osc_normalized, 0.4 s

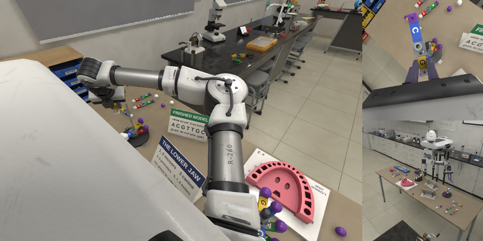R 418 610 260, 27 40 -87, 80 -59 -2, 21. Base. Head 44 43. Camera 230 58 660, 53 51 -68, 69 -72 0

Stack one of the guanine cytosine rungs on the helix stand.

[0.081, -0.013, -0.011, -0.069, 0.036, 0.015, 0.99, 0.000, 0.000, 0.000, 0.000, 0.000]
